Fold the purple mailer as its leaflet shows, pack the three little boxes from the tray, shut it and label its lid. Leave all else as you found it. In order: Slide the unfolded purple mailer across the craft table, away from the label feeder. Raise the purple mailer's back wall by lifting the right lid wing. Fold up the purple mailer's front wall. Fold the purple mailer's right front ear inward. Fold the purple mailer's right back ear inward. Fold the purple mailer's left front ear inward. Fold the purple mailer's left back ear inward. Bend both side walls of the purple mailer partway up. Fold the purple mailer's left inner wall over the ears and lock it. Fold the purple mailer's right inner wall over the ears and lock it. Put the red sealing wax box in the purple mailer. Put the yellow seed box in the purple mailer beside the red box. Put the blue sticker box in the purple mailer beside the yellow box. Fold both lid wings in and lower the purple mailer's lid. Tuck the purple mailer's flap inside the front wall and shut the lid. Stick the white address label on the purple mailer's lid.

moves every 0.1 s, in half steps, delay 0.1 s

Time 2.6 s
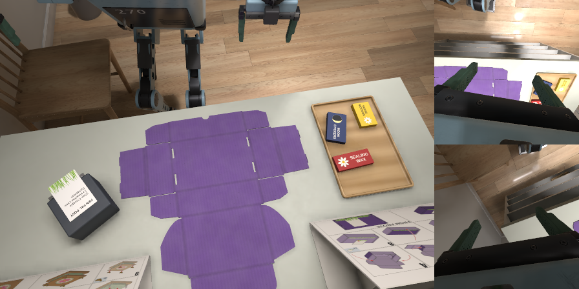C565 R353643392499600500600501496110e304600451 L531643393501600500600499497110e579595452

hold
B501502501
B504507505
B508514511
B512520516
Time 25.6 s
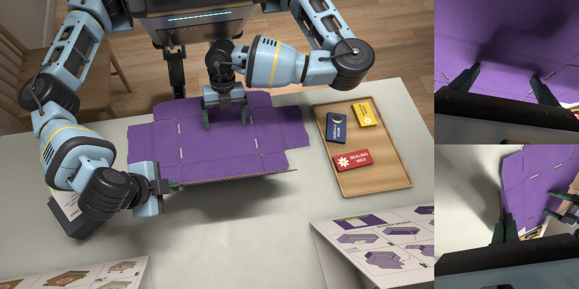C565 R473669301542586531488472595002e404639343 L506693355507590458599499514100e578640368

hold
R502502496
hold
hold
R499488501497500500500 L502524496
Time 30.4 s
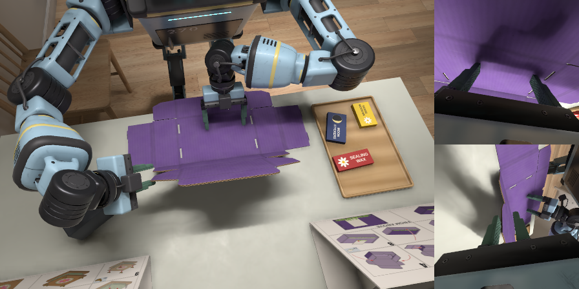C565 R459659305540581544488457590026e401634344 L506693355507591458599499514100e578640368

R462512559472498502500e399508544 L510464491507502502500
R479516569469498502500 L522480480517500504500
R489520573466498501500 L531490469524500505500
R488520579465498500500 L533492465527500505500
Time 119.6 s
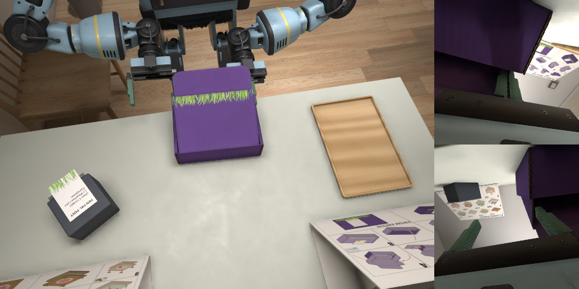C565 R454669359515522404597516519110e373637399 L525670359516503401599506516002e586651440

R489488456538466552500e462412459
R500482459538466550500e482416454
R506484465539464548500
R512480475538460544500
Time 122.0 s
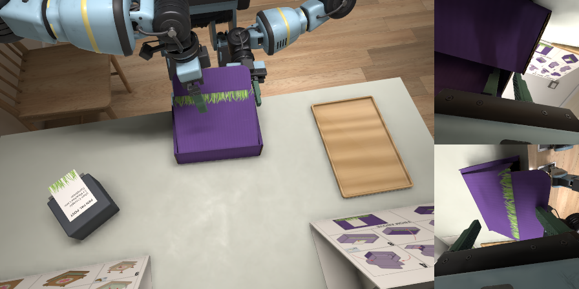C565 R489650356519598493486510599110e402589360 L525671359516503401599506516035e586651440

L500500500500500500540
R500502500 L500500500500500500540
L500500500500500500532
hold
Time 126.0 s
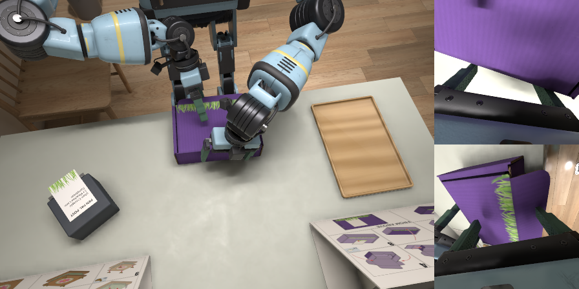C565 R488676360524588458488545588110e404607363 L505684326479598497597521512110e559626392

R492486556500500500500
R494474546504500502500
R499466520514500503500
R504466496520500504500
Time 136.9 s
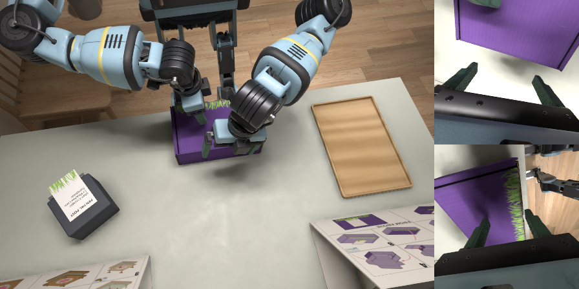C565 R488672356516598509484493598070e404611365 L507670323479598497596521516110e560620389

R454498491436506502500 L482438533500500492460
R445492491424506500500 L468446560502502485460e506486495
R445490491425506498500 L457482586505502479460e493500498
R442488488425506498500 L452496593505500479460e483510502
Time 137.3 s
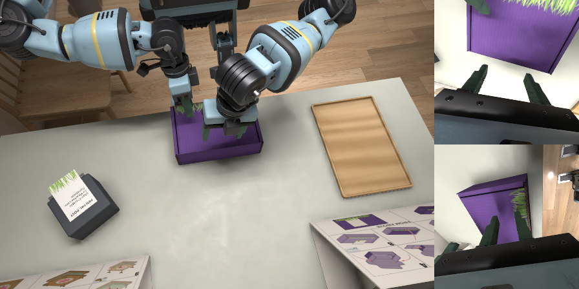C565 R478671355515593467487535593030e396610366 L502660333487599498598513516066e562618389

R441484486428506499500e469518520 L455496587505500479464e478502496
R424486483431506499500e458514522 L471500557503502486500e485496495
R406484478432506497500e438510533 L488500522
R391486473448504497500e413494545
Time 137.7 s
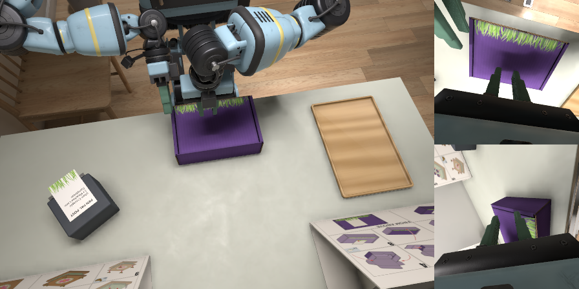C565 R463668352513564424491577563030e387613371 L494660347500600499599500515022e558619388

R385492470465502497500e399476555
R384494466472500496500e396464564
R383496464475498496500
R384498460480494496500
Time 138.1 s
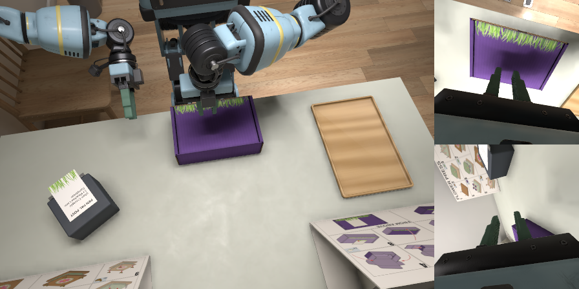C565 R439666346514541410494591540030e367609382 L494659347500600500599500515022e558618388

R391498453485486498500e410458597
R403496442490474498500e423454596
R413498436496464498500e443452580
R432498441500466500500e467462552
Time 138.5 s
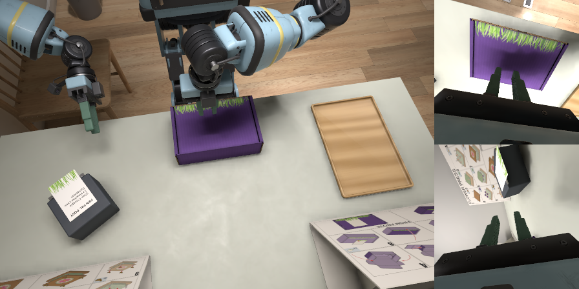C565 R416666335527531409491595530030e348599402 L494660347500600500599500515022e558619388

R448500453501472501500
R459500462501474501500
R462502465501474501500
R463500466500476500500
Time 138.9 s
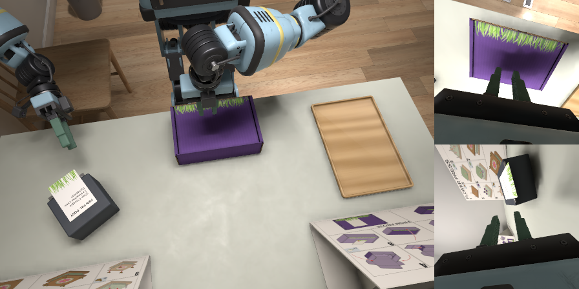C565 R404666325546532417484595528030e343593410 L494660347500600500599500515022e558619388

R465502467501480499500
R466500469503480500500
R467500470501480501500
R470502473501480501500
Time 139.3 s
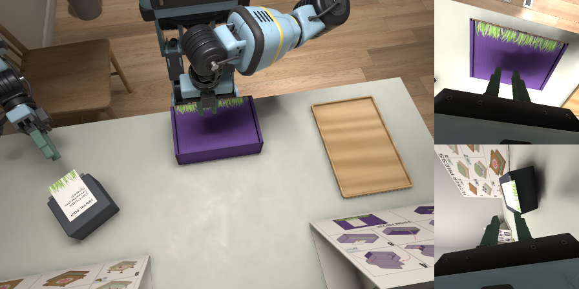C565 R396666318557534425479594526030e343593409 L494660347500600500599500515022e558619388

R484502485
R496500496501496499500
hold
hold
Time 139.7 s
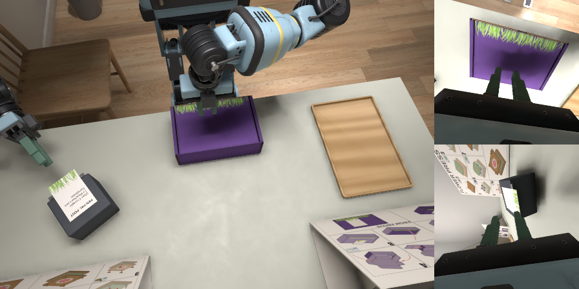C565 R393666315562534430477594525030e345592405 L494660347500600500599500515022e558619388

R506520495493500493500
R510540488486500488500
R513550482484500485500
R517542477484502485500
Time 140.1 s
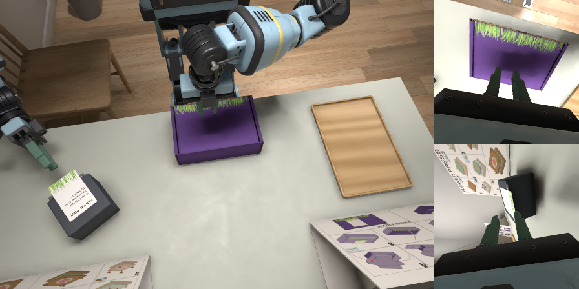C565 R394671313564526428483597519030e347596401 L494660347500600500599500515022e558619388

R525530471486502488500
R531516466490502493500
R522506477496500496500
R509502492499500499500
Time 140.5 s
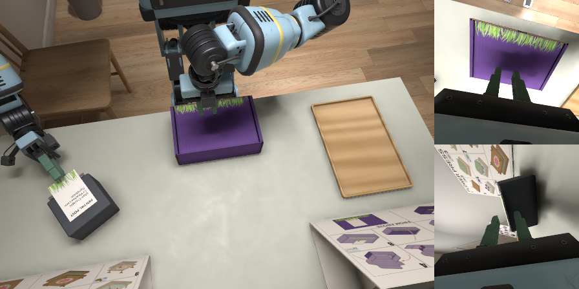C565 R400677307566514426490599510030e356607393 L494660347500600500599500515022e558619388

hold
hold
R500500500500500500470
R500500500
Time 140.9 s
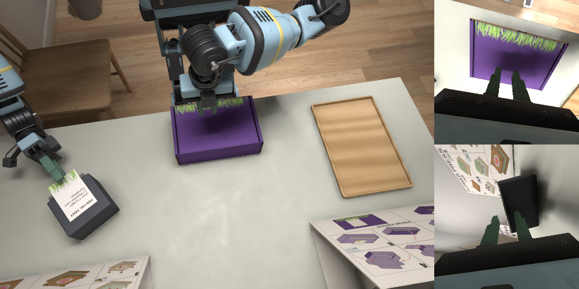C565 R400677307566514426491599510030e357608392 L494660347500600500599500515022e558619388

hold
hold
hold
hold
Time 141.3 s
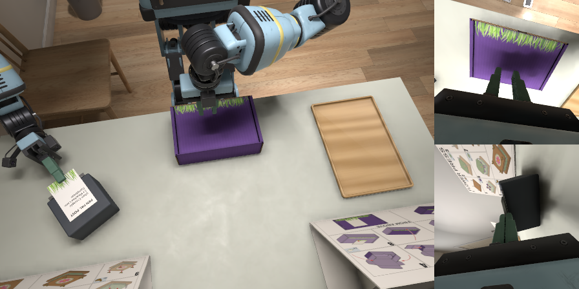C565 R400676306566513426491599509000e357607392 L494660347500600500599500515022e558618388

hold
hold
R500484506
R501444513503504503500e464450525
R512426530501512501500
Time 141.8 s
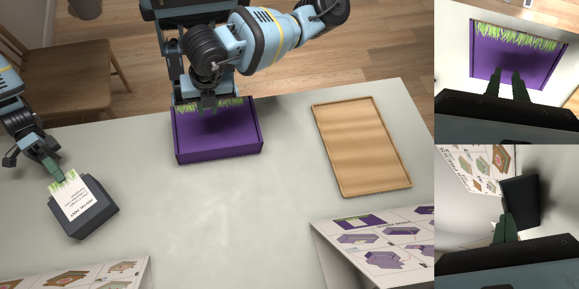C565 R400675307566513426491599510000e356607393 L494660347500600500599500515022e558619388

R531446551500524500500
R544476565499530499500
R548490570500534500500
R550496571500536500500
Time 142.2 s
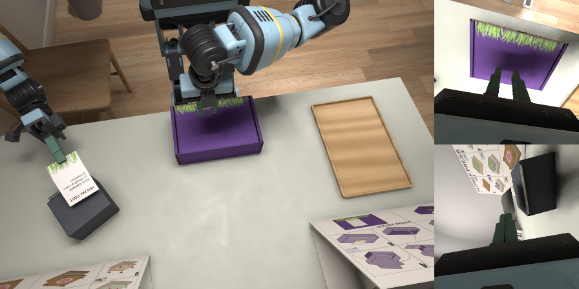C565 R406664317554513417493599511000e347599404 L494660347500600500599500515022e558619388

R551498576500538500500
R552500577500538500500e519534480
R559502573501534501500e534546466
R570502564501528501500e547560459
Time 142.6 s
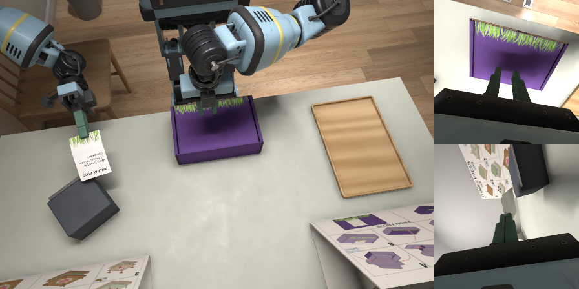C565 R417663333530513405496599513000e348604404 L494660347500600500599500515022e558619388

R582500550500518500500e557568456
R593504536500510500500e567568455
R598502527e574566456
R602498522e579560462
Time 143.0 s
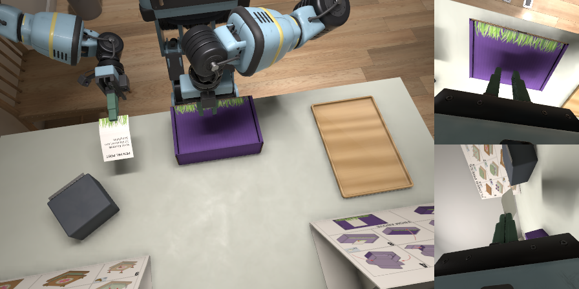C565 R434664344516514402497599514000e359618395 L494660347500600500599500515022e558619388

R601506524e583562467
R601500521e589556472
R602504522e593552477
R602502522e597548484
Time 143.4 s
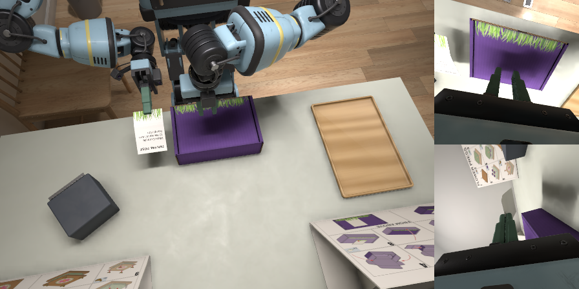C565 R456664349515514402498599513000e377631388 L494660347500600500599500515022e558619388

R601504524e597544490
R602502522e599540495
R602500522e594544514
R593502521e581544526
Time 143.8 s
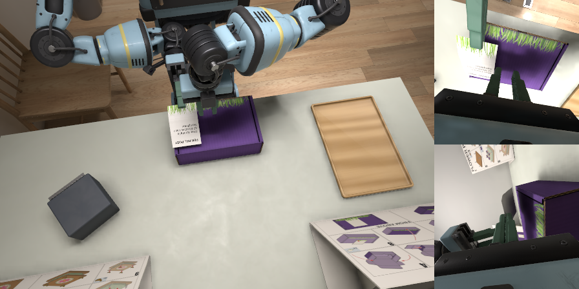C565 R478665353515513402498599513000e399640385 L494660347500600500599500515022e558619388

R555502515
hold
R499500499
hold
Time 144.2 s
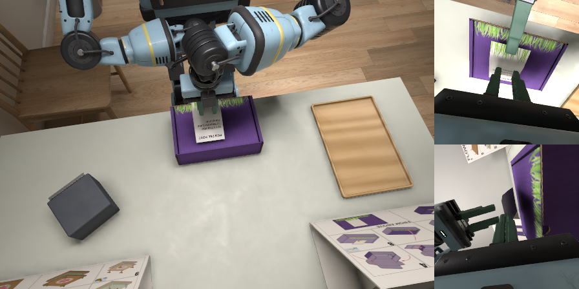C565 R491665357515513402498599513000e410646389 L494660347500600500599500515022e558619388

R500502500503500500500 L502502496
R500504506 L502510482
R500510511504500502500 L501520466500498500500
R500518508507498502500 L505530458
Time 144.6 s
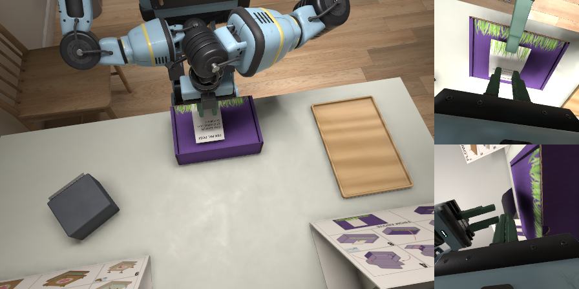C565 R491665357515514402498599514000e410646389 L495660346500600500599500515022e558618388

R500522503508500500500 L506538459
R499526501511500500500 L504544472
R500526503513500502500 L502546485
R500524503514500503500 L500540492
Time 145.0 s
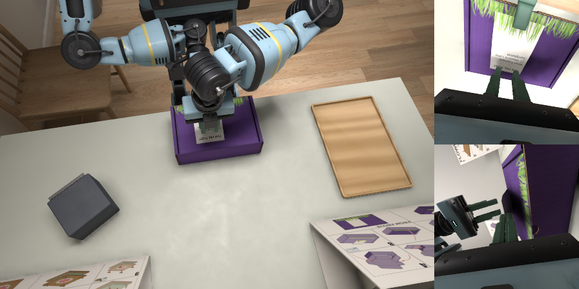C565 R491670358515521403497598520000e409647390 L496668338500600500599500516022e554619388

R501518501513500502500 L500534497
L500530500
R500502500503500500500 L500524500
hold
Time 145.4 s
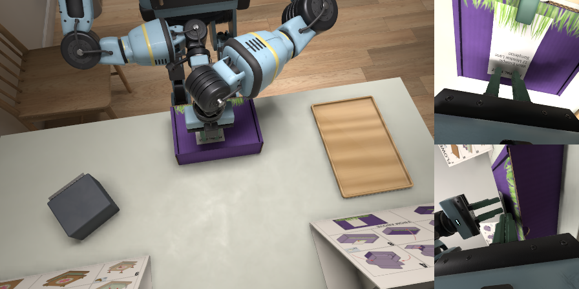C565 R491673358515529405495596528000e409648391 L496676337500600500599500516022e552622389

L501508501
hold
hold
R500500500500500500510
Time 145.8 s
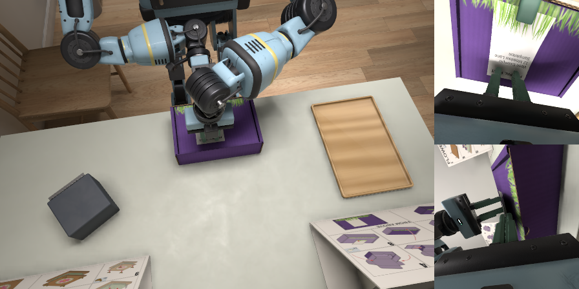C565 R491674358515529405495596529000e409648391 L496677337500600500599500516022e552622389

hold
hold
hold
hold
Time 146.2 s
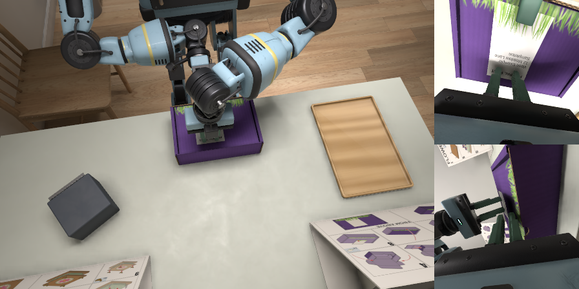C565 R491674358515529405495596529010e409648391 L496677337500600500599500516022e552622389

hold
R495492524
R486486540e491504505 L500504503
R449484525e458492498 L500496506
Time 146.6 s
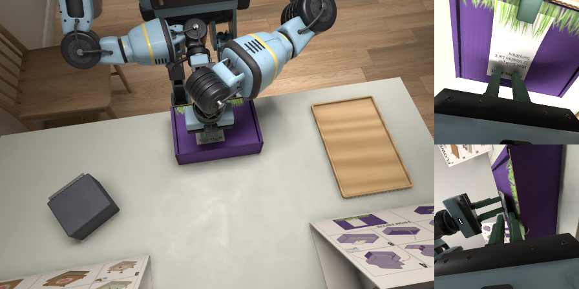C565 R491673360515529405495596529010e409648392 L496677337500600500599500516023e552622389

R414484495501500501500e417474492 L498486513
R397486480e395462496 L496486525
R396488479501500499500e395454501 L493494537
R398490478e394448506 L496512531
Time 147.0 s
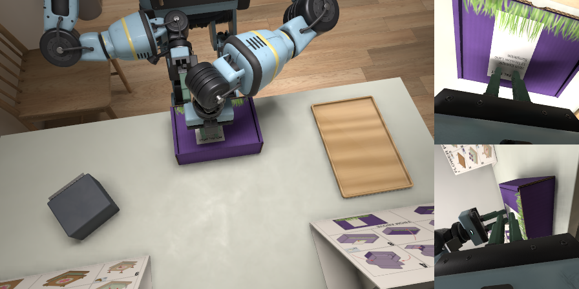C565 R475670362515530406495595529010e394644391 L495675340500600500599500516022e554623389

R399490473e396442511 L498518515
R399492468e402436517 L498506510
R405494468 L497488514
R441496481 L496484528
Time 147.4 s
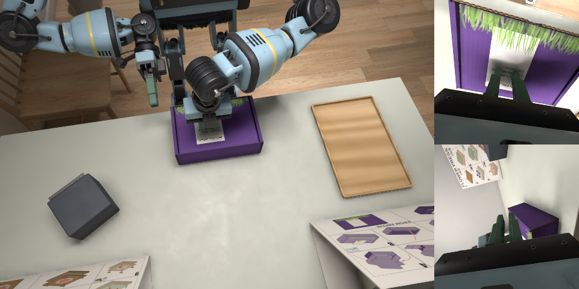C565 R453667356515531406495595530010e372632394 L494677344500600500599500516022e556625391

L496494537e513504505
R500502500 L497514530
L499522514
L498506510
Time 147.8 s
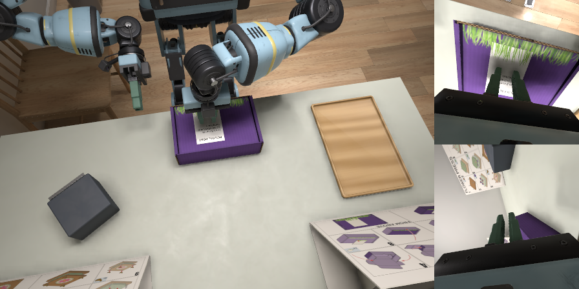C565 R446667354515530406495595530010e365626396 L494676350500600500599500516022e558626392

L497484511
L495484527
L494496538
L496514528
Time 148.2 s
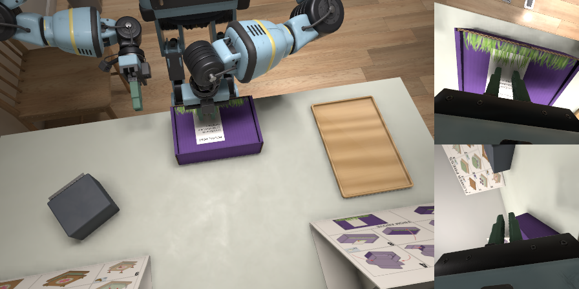C565 R446667354515530406495595530010e365626396 L493675354500600500599500516022e559627393

L498518513
L500488503
L501456501
L500460500
